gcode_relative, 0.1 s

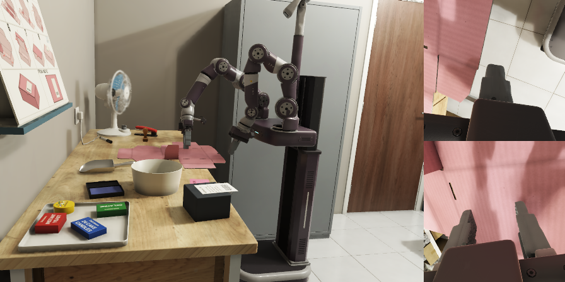R 502 7 908, 4 46 -88, 0 -89 -46, 50. L 291 100 898, 36 -12 -93, -93 -6 -35, 0. Base. Camera 756 1655 1281, -22 -95 -20, -97 22 6

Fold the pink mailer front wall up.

T1 G91 G1 X0.3 Y-1.1 Z-0.1 A0.0 B0.1 C-0.5 S10.2
T2 G91 G1 X1.8 Y-0.6 Z-7.6
